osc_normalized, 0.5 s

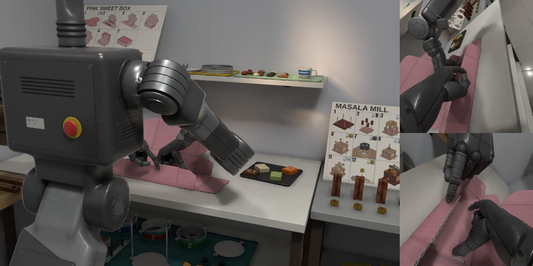R 472 -14 12, 5 0 -100, 2 100 0, 73, tips 15 -13 122, 15 107 123, 6 44 74, -10 40 66, -21 39 59. L 370 53 52, 17 -1 -99, -53 84 -10, 0, tips 32 -78 94, 27 -111 121, 5 -40 64, -10 -37 59, -22 -38 54. Base. Camera -773 -611 536, 90 35 -26, 37 -93 2

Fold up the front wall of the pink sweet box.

[0.003, -0.001, -0.002, 0.000, 0.000, 0.000, -0.19, 0.000, 0.000, 0.000, 0.000, -0.022, 0.002, 0.000, 0.000, 0.000, 0.000, 0.000, 0.000, 0.000, 0.000, 0.000, 0.099, 0.000, -0.032, -0.003, 0.111, -0.007, 0.99, 0.000, 0.000, 0.000, 0.009, 0.007, 0.007, 0.000, 0.000, 0.000, 0.000, 0.000, 0.000, 0.000, 0.000, 0.000, 0.000, 0.000, 0.000]
